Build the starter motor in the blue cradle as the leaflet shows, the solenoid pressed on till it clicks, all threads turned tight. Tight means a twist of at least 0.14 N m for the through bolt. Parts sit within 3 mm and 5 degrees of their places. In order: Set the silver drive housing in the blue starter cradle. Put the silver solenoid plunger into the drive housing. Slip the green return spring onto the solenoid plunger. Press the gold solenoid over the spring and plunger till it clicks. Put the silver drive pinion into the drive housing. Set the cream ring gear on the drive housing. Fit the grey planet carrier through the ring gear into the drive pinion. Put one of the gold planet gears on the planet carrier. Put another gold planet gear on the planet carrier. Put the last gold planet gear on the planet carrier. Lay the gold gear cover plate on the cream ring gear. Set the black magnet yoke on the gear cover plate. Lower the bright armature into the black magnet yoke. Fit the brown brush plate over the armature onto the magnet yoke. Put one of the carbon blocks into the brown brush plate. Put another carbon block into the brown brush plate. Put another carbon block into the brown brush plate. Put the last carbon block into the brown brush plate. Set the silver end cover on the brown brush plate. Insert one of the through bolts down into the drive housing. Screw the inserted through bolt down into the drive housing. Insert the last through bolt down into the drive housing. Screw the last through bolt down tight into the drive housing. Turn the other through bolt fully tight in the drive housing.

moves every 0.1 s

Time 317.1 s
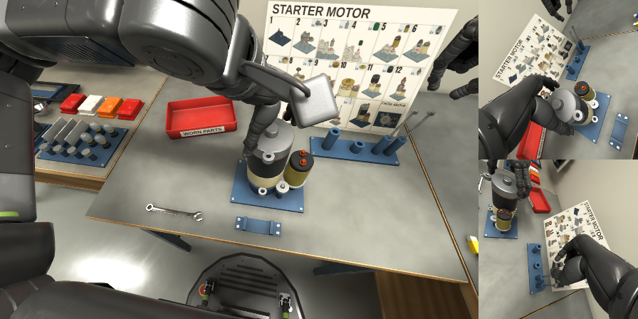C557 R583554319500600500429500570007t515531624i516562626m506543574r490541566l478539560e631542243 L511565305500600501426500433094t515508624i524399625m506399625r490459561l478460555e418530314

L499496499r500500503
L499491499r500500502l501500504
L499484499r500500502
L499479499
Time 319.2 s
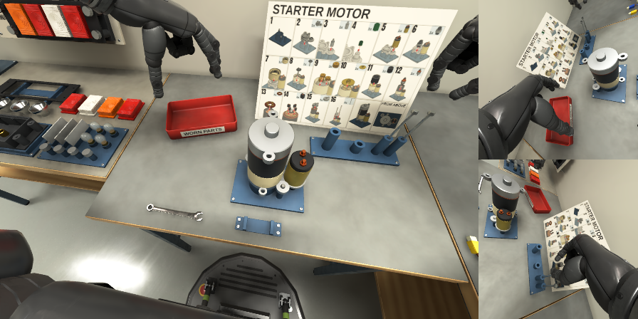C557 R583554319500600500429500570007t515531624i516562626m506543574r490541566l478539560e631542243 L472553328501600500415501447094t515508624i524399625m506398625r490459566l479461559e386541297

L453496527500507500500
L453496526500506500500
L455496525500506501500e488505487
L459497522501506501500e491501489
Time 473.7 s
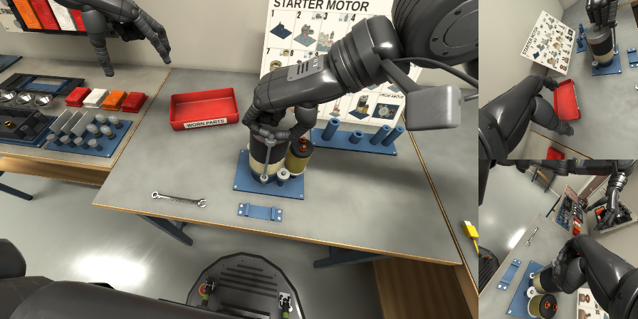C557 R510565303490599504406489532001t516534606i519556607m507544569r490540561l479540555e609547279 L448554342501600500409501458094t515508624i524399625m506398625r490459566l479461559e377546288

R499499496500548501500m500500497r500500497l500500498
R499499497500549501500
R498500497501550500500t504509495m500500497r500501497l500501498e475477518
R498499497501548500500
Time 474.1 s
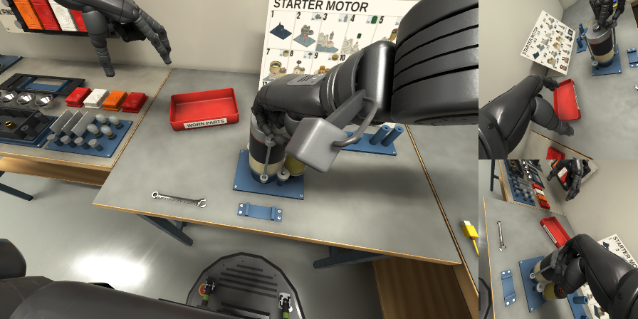C557 R511566303494599510447489584000t515534606i519556607m507544566r490540558l479540553e607535279 L448554342501600500409501458094t515508624i524399625m506398625r490459566l479461559e377546288

R497499498501531501500m500500497l500501498
R498499499501513501500r500501498
R498499499
Rm500501499r499501499l500501499
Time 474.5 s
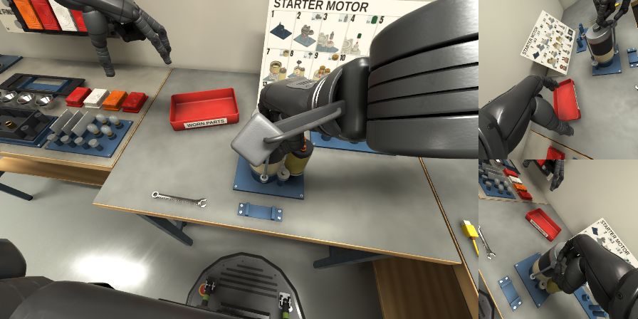C557 R511566303495599511465488593000t516534606i519556607m507544564r490541557l478541551e601531283 L448554342501600500409501458094t515508624i524399625m506398625r490459566l479461559e378546288

hold
Rt502505497i501496498r500501500
R497499499500499500500t500501500i500499500m500499501r501500500l500499500
R497499499500487500500t500499500i500501500
R497499499500468500500t500498500i500502500
R499499500500455500500t501497500i500503500
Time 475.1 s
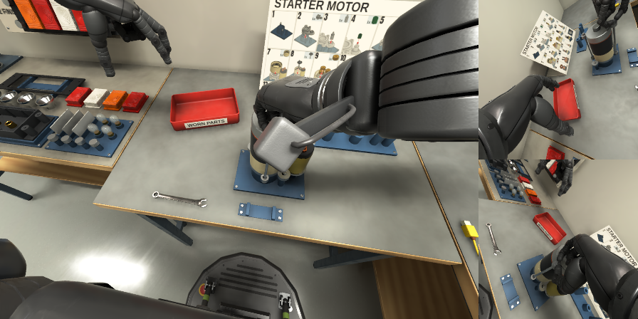C557 R510566302494599509447489584002t515533607i519557607m507544564r491542556l478541551e605535281 L448554342501600500409501458094t515508624i524399625m506398625r490459566l479461559e378546288

R500499501500450500500t501497500i500503500
R500499501501449501500t500497500i499503500
R500499500500449501500t500497500
R500499499500450501500
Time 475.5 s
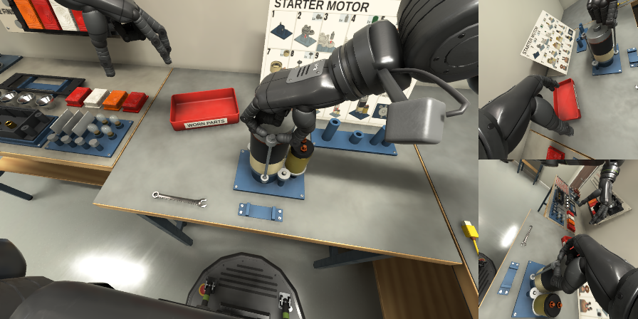C557 R510566302490599503405489529008t516529606i518560607m507544564r491542556l478541551e609548280 L448554342501600500409501458094t515508624i524399625m506398625r490459566l479461559e378546288

R499499499500449501500t500499500
R499499499500447501500t501502500i500502500m500500503r500498502l500500501
R499499498500445501500t501503500m500500506r499499506l501499505
R499499498501448501500t500503500
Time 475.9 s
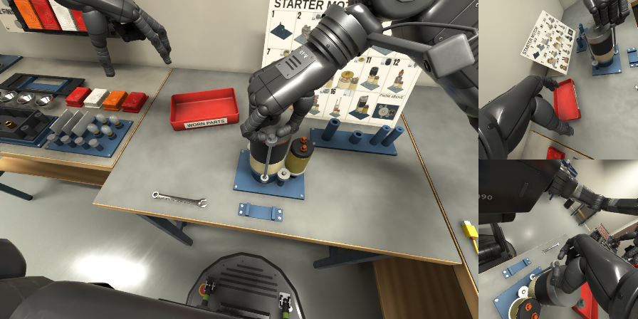C557 R509565302489599494410488458008t517530607i518562607m507544567r491540558l478541552e596556290 L448554342501600500409501458094t515508624i524399625m506398625r490459566l479461559e378546288

R500500498501466500500
Rt500501500
R502499498500498499500l500500501
hold
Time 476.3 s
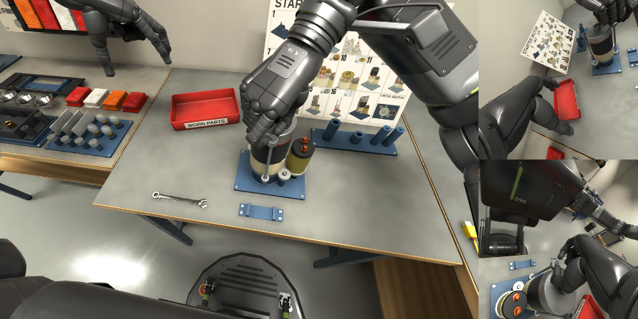C557 R510565301491599492427488433006t517532606i518562607m507544570r490541562l479540556e589557294 L448554342501600500409501458094t515508624i524399625m506398625r490459566l479461559e378546288

R501499499500500500500
Rt500499500m500500502r500500501l500500501
Rt501501500i500499500m499500504r500500504l501499503
R500499499500496500500t500504500i500495500
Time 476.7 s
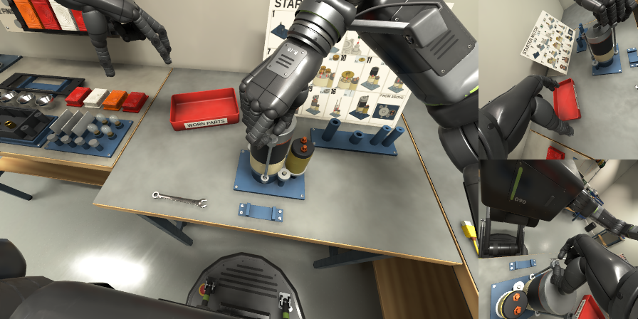C557 R509565301491599491427488433006t517532606i518562607m507544572r490541564l478540557e589557294 L448554342501600500409501458094t515508624i524399625m506398625r490459566l479461559e378546288

R501500499500490500500
R500500499500489500500t500499500i500495500m500500501l500500501
R500500498500492500500i501495500
R500500498501497500500i501495500
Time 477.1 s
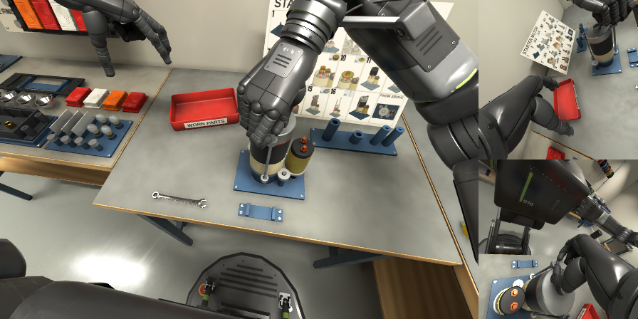C557 R509565301492599490436488424003t518533606i518557608m506543574r490541566l479539560e585557295 L448554342501600500409501458094t515508624i524399625m506398625r490459566l479461559e378546288

R501500499501502500500i501495500
R502500500500519500500t500501500i500499500e520498491
R502500500500540500500t500505498i500497497m500500499r500500499l500500499
R503500500500554500500t501509497i501494496m500500497r500500497l501500497
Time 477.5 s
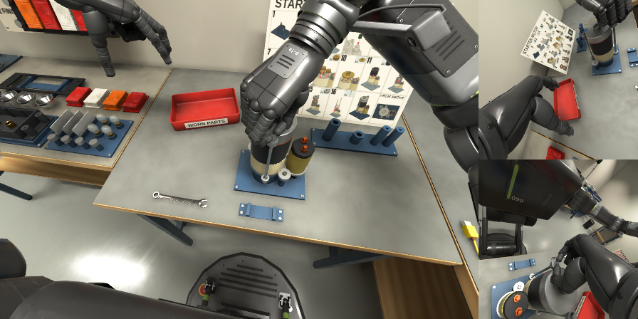C557 R510565302491599493419489443002t517533606i519555608m506543574r490541566l479539560e593556292 L448554342501600500409501458094t515508624i524399625m506398625r490459566l479461559e378546288

R503500499500558501500t501509496i501492495
R502499498500557501500m500500497r500500497e541482470
R501499498500553501500t501509495i502490495m500500497r500500497l501500497
R500500497500551501500m500500497
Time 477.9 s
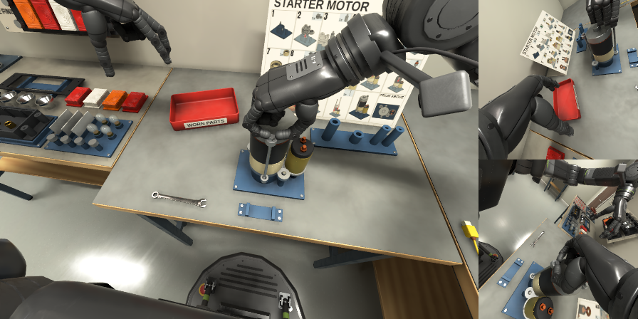C557 R510565303489599502402489518001t517534607i519555608m506544570r490541562l479539556e608550281 L448554342501600500409501458094t515508624i524399625m506398625r490459566l479461559e378546288

R500500497500550501500m500500497r500500497
R500500497500550500500m500500497r500500497l500500498
R499500497500551500500e479473514
R499500497501551500500t502509495m500500497r500501497l500501498
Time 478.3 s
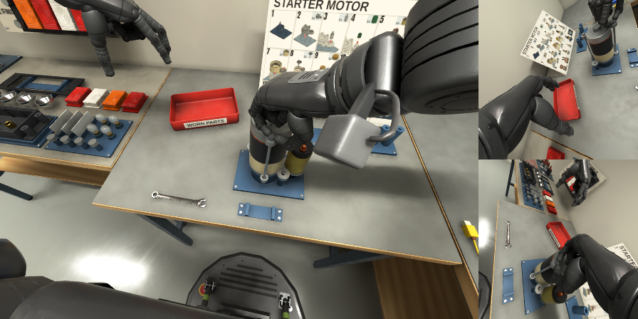C557 R511565303493599509437489577001t517534607i519555608m506544566r490540559l479539553e607538280 L448554342501600500409501458094t515508624i524399625m506398625r490459566l479461559e378546288

R498499498501536501500
R498499498501517500500
Rm500501498r500501498l500501499
hold
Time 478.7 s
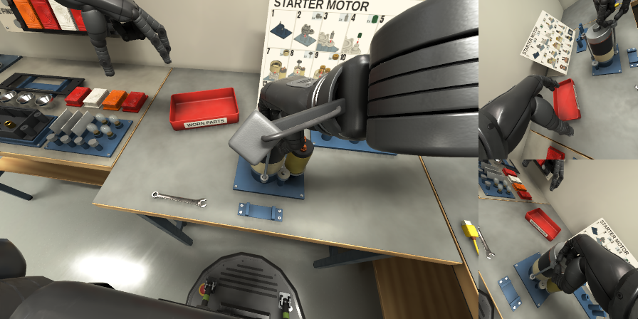C557 R511565302496599511465488593001t516534607i519555609m506544564r490541557l479540552e600532284 L448554342501600500409501458094t515508624i524399625m506398625r490459566l479461559e378546288

hold
Rt502506497i501494497
Rt500501499i500499499m500500501r500500501
Rt500499500i500501500
Rt500498500i500502500
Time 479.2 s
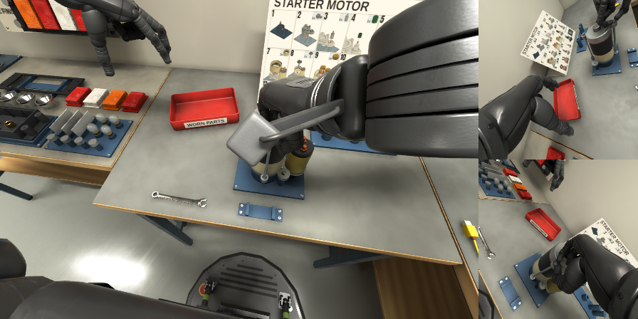C557 R511565302496599511465488593002t516533607i519556608m506545564r491542557l479541551e600532284 L448554342501600500409501458094t515508624i524399625m506398625r490459566l479461559e378546288

Rt501497500i500502500
Rt501497500i500503500
Rt500494501i499508500m500499503r500499502l500499502
Rt500496500i499507500m500499506r500499504l500499503
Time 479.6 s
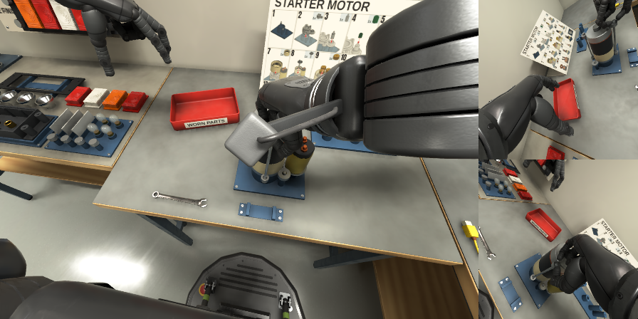C557 R511565302496599511465488593009t516528607i518561609m506544565r491541558l479540552e600532284 L448554342501600500409501458094t515508624i524399625m506398625r490459566l479461559e378546288

Ri499504499m500500506
Rt501501499m500500506l500499505
Rt501503499m500500505r499500502
Rm500500502l500499504
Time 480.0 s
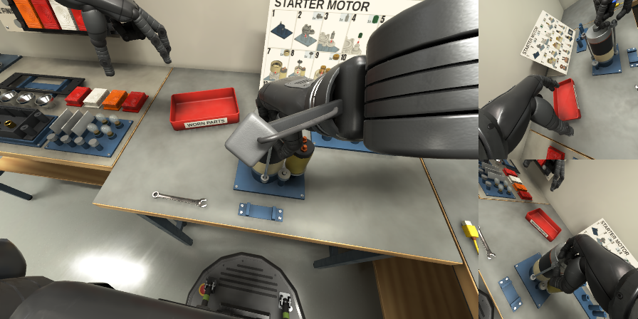C557 R511565302496599511465488593010t517529606i518564608m506543573r490541562l478539557e600532284 L448554342501600500409501458094t515508624i524399625m506398625r490459566l479461559e378546288

R501497499m500500502r500500502
R501491499r500500502l501500502
R501487499r500500502
Rr500500502
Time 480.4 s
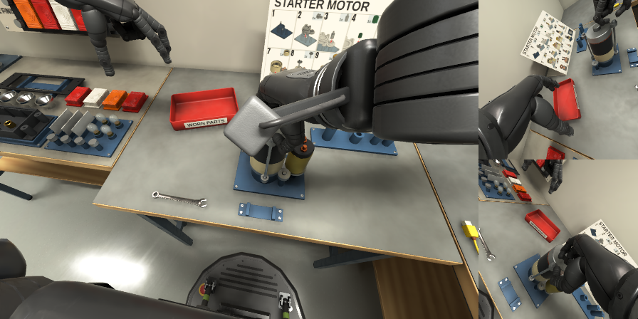C557 R511562302496599511465488593008t517530606i518564608m506543574r490541564l479539559e600530284 L448554342501600500409501458094t515508624i524399625m506398625r490459566l479461559e378546288

Rr500500502
R501499499
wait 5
R501498499
hold
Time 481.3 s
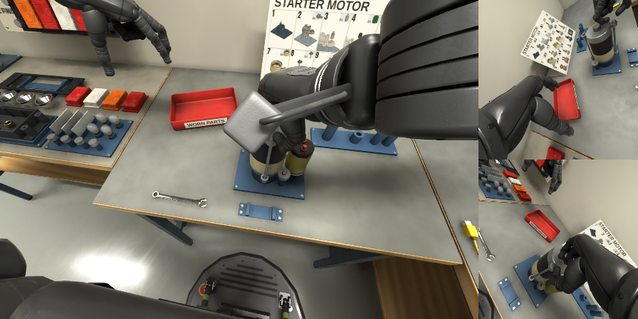C557 R511562302496599511465488593008t517530606i518564608m506543574r490541566l479539560e600530284 L448554342501600500409501458094t515508624i524399625m506398625r490459566l479461559e378546288

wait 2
Lm500501500
Lt500501500i498499500m499512499
Lt500502499i495497499m499538489
Lt500504499i492497499m499553465
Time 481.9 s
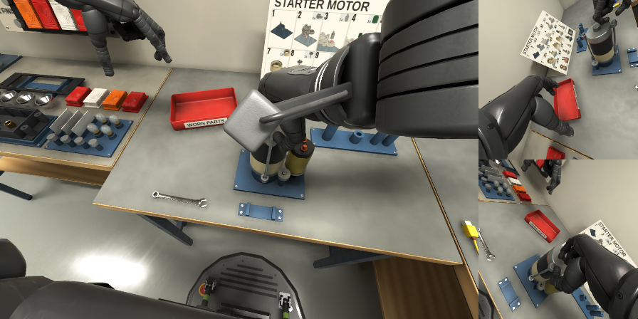C557 R511562302496599511465488593008t517530606i518564608m506543574r490541566l479539560e600530284 L448554342501600500409501458083t515509624i521397625m505424620r490459566l479461559e378546288

Li493497499m500542457
Lm501521462
hold
Lm501501492
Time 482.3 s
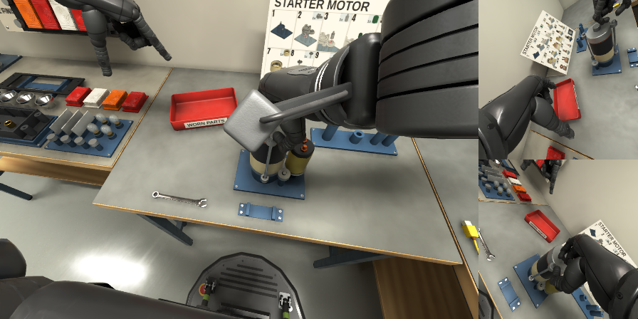C557 R511562302496599511465488593008t517530606i518564608m506543574r490541566l479539560e600530284 L448554342501600500409501458071t515512623i515396624m506456576r490459566l479461559e378546288

Lm500500497
R504497499 L505499496t500496501i500504501
R511491500500498500500 L514498490501498500500t500491501i500510501
R523487503499496500500 L526497483501496499500t500489501i500512501
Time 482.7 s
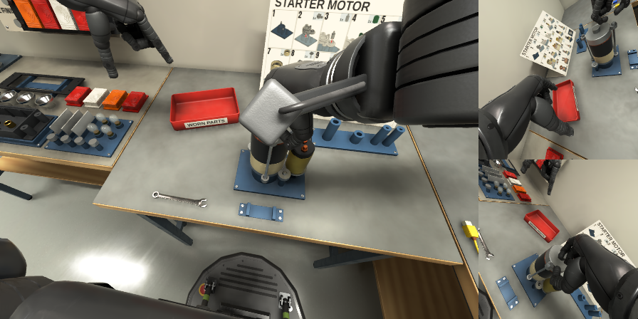C557 R514559303496599511463488592008t517530606i518564608m506543574r490541566l479539560e602530282 L452554339501600501410501457061t515506624i515404626m506456574r490459566l479461559e379546288

R539488507498495499500 L538496476501494498500t500488500
R551492509498494499500 L546496471501493498500t500489495i500509491
R557494511498494499500 L550496468501492498500t500488488i500510486e512489513
R557493511498494499500 L549497467501492498500t501488483i501511483e516485515
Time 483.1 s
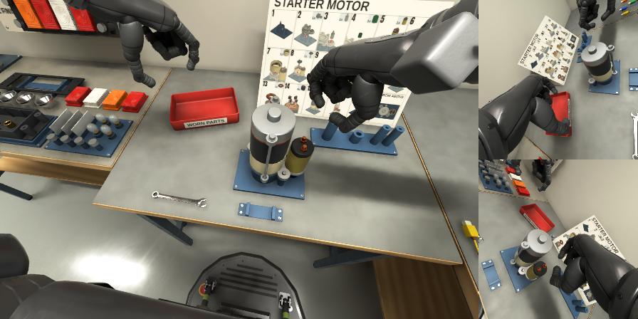C557 R534556307496600508456492589008t517530606i518564608m506543574r490541566l479539560e617537269 L470552328503600503415504448038t515490617i515418616m506456574r490459566l479461559e381543292

R556493511498493498500 L548497467502492498500t501491486i501509489
R557493511498493498500 L549497467502492498500t501489492i501510495
R557494511498493498500 L549497467501492498500t501489498i501510499
R556494511498493499500 L549497468501492497500t501488500i501511500
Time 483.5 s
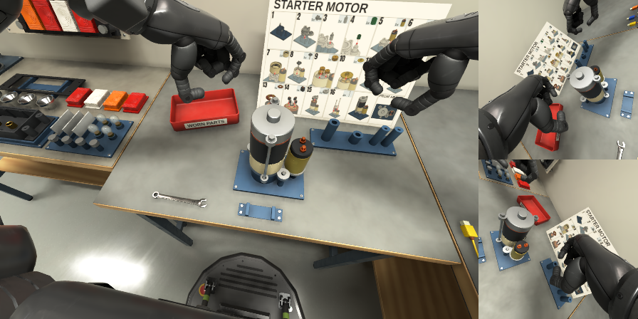C557 R557555312498600504447495585008t517530606i518564608m506543574r490541566l479539560e628545254 L490552316505600506421508439019t517477607i517430608m506456574r490459566l479461559e393536302

R556494511498493499500 L548497468501491497500i501505500e545470521
R555493511498494498500 L545502470501491498500t501495500i501505500
R552493510498494498500 L538514474501492498500t500497500
R544496509498494498500e503500491 L528523480501493498500t499505499i500503499
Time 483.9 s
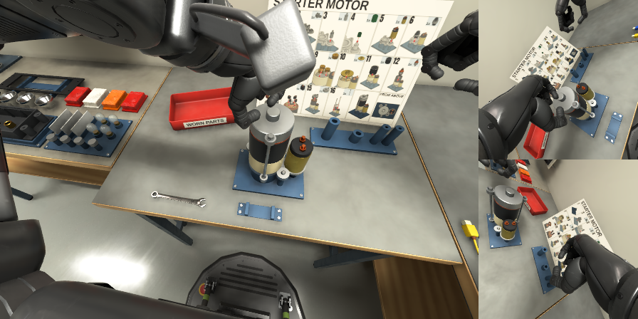C557 R579552317499600501440499580008t517530606i518564608m506543574r490541566l479539560e630547246 L507555304507599508429511430009t517470607i518436608m506456574r490459566l479461559e411525310

R529504506499496498500 L514525489501495498500t500504500i500501500
R513507503 L504518495t501499500
R503505500500499499500 L498509498t501496499i501503499m500500499r500500499
L498502499t500499500i500501500m500501500r500501500
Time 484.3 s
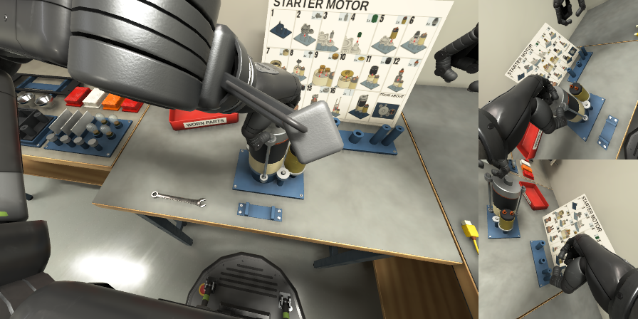C557 R585554318500600500437500578008t517530606i518564608m506543574r490541566l479539560e631548243 L510562302508599509432512428009t518471607i518437608m506456574r490459566l479461559e417525312

R499499499 Lt500499499i500501499
Lt499499500i499499500m500500501
Lt500498500
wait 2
R496498500 L498499500
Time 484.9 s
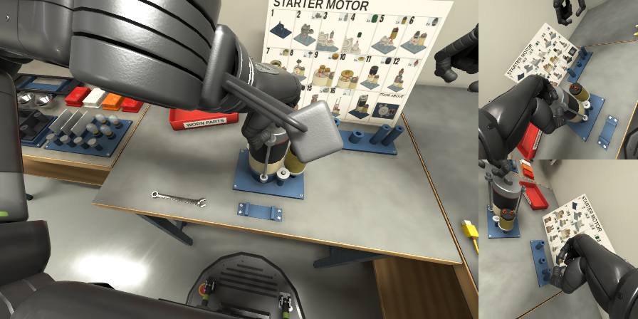C557 R585554318500600500437500578008t517530606i518564608m506543574r490541566l479539560e631548243 L510562302508599509432512428007t518469606i518437607m506457574r490460566l479461559e417526312

hold
hold
hold
L499503499500499500500
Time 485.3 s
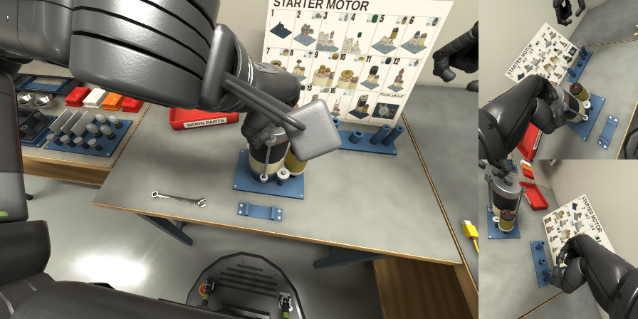C557 R585554318500600500437500578008t517530606i518564608m506543574r490541566l479539560e631548244 L510562302508599509432512428007t518469606i518437607m506457574r490460566l479461559e416526312

L498506499500498500500
L498507499500497500500
L499505499
hold
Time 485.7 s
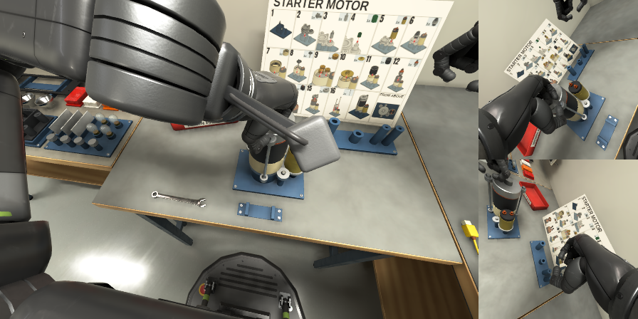C557 R585554318500600500437500578008t517530606i518564608m506543574r490541566l479539560e631548244 L510565302508599509434512426007t518469606i518437607m506457574r490460566l479461559e417527313

hold
hold
L498501499500499499500t500495500i501505500
L498502499
L499502500500498500500
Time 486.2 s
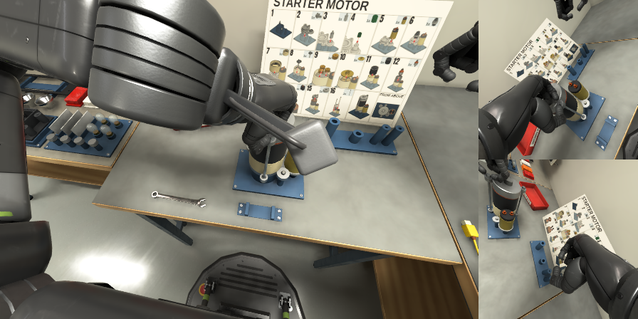C557 R585554318500600500437500578008t517530606i518564608m506543574r490541566l479539560e631548244 L510565302508599509435512425003t518466606i518440608m506457574r490460566l479461559e417527313

L499500500500497500500t500499500i500505500
R499499499 L499501500t500503500i500505500
L499503500i500502500
L499503499500502500500t501497498i501503498m500500499r500499499l500500499
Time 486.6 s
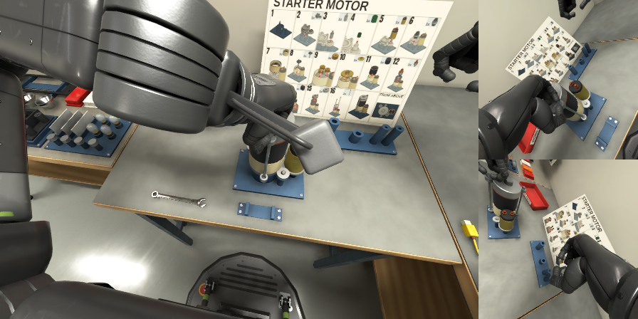C557 R585554318500600500437500578008t517530606i518564608m506543574r490541566l479539560e631548244 L510565303508599510437513424002t518467606i519444608m506457574r490460566l479461559e418527313

L499503498500506500500t500496499i500501499m500500497r500499498l500500498
L499502498500522501500
L500502499500539501500i500502499m500500497r500500498l500500498
L500502500499549500500t501496499i501504499r500500498e468536495
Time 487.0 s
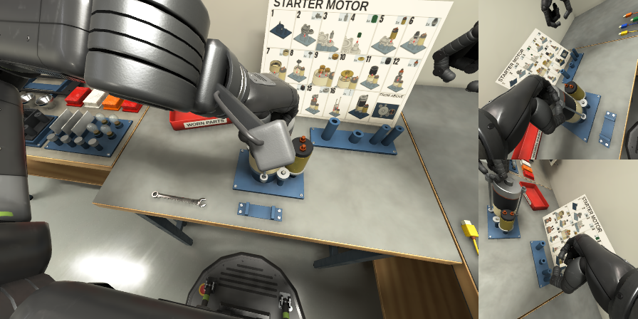C557 R585554318500600500437500578008t517530606i518564608m506543574r490541566l479539560e631548244 L510566302509599507418511444001t517466605i519443607m506456571r490459564l479460557e411533313

L500502500500550499500
L501502499500549499500t501495498i501506498m500500498r499499498l500500498e497537504
L501502499500549499500e513540510
L501502498500551500500t501494497i501507497m500500498r500499498l500499498
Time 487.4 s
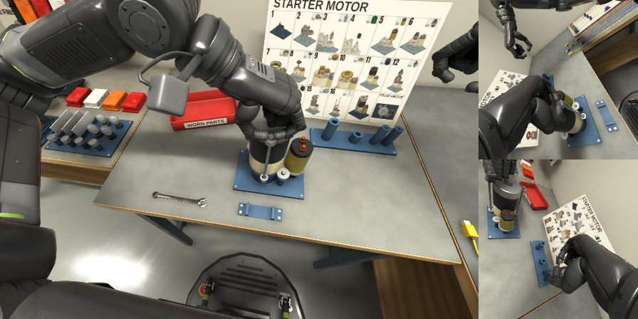C557 R585554318500600500437500578008t517530606i518564608m506543574r490541566l479539560e631548244 L511566302512599499401512509000t518465605i519443607m506456569r490459562l479460555e409548314

L501502498500553500500
L501502497499553500500t500492497i501508497m500500498r500500498
L500502497499554499500
L500502497499544499500t501491496i502509496l500500499
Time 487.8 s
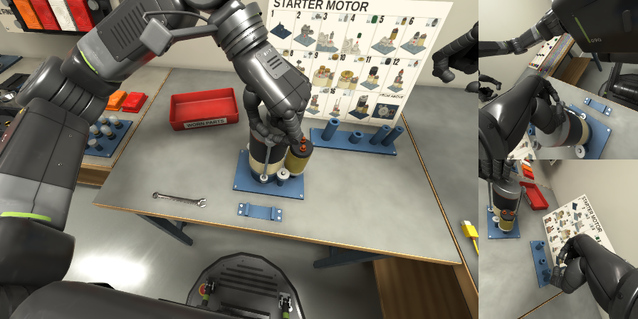C557 R585554318500600500437500578008t517530606i518564608m506543574r490541566l479539560e631548243 L511566302508599491433512573001t519465606i518443608m506456567r490458560l478459554e425555319

L499503497500524499500t499491496i502510495m500499499r500500499
L499503498t499490495i502511494m500499499
hold
Lt500489495i503512493m500500499r500499499l501499499
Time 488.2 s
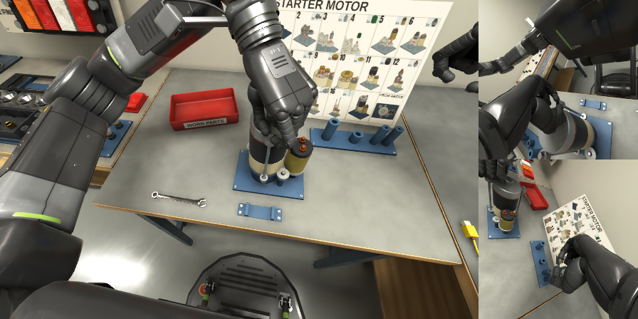C557 R585554318500600500437500578008t517530606i518564608m506543574r490541566l479539560e631548243 L511566301507599490449512585001t519465606i518443608m506455566r490459559l478460554e431556320

hold
Lt500487494i503513492m500500498r500499498
L499501498t500494497i502507496m500500499r500500499
L499499498500499500500t500500499i500501500m500500501r500501501l500501501
L499498498t500501500i500499500
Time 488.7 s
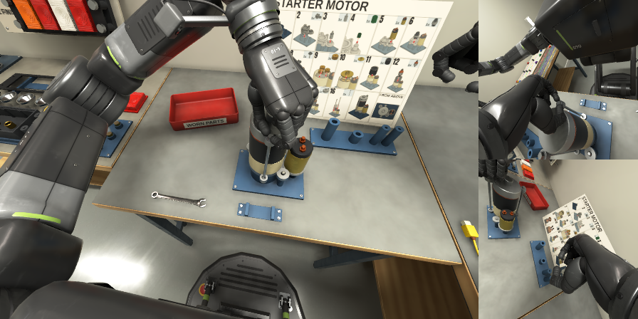C557 R585554318500600500437500578008t517530606i518564608m506543574r490541566l479539560e631548243 L511565301506599490448512585002t519466606i519443608m506456565r490458558l479459553e431556320

Lt500502500i499498500
L499498499499488500500t500502500i500497500
L499499500500466500500t500503500i499497500e465494493
L497499501500449500500i500496500m500500502r500500501l500500501
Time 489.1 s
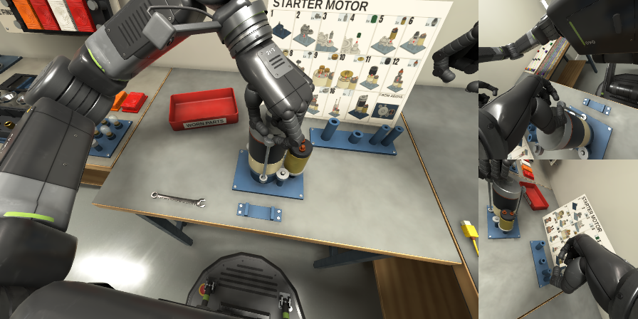C557 R585554318500600500437500578008t517530606i518564608m506543574r490541566l479539560e631548243 L511565301508599492425511565006t519469606i518440608m506456566r490459559l479460554e425555319

L496499501501443499500t499501500i499497500m500501504r500500502l500500502
L497499500500445499500m500501505r500501504l500500503e459476484
L499498499500449499500i500499500m500501505r500501505e470466485
L499498499500451499500m500500502r500501503
